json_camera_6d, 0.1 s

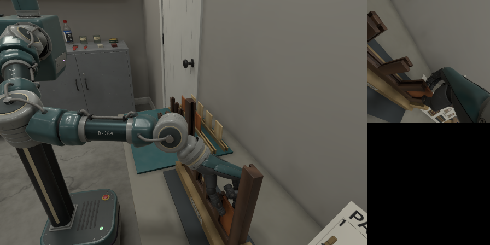R 104 193 495, 17 98 4, 96 -17 24, 20, tips 15 29 124, 24 65 126, 6 64 125, -10 40 66, -21 40 59. Base. Camera 571, 1 -86 -51
{"arm": {"position": [0.104, 0.193, 0.495], "rotation": [-0.242, 0.006, 0.970, 0.955, -0.173, 0.240], "gripper": 0.020, "thumb": [0.015, 0.029, 0.124], "index": [0.024, 0.065, 0.126], "middle": [0.006, 0.064, 0.125], "ring": [-0.010, 0.040, 0.066], "little": [-0.021, 0.040, 0.059]}, "base": [0.000, 0.000, 0.000]}

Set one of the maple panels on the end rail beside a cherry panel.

{"arm": {"position": [0.104, 0.188, 0.492], "rotation": [-0.242, 0.006, 0.970, 0.955, -0.173, 0.240], "gripper": 0.020, "thumb": [0.015, 0.029, 0.124], "index": [0.024, 0.065, 0.126], "middle": [0.006, 0.065, 0.125], "ring": [-0.010, 0.040, 0.066], "little": [-0.021, 0.040, 0.059]}, "base": [0.000, 0.000, 0.000]}
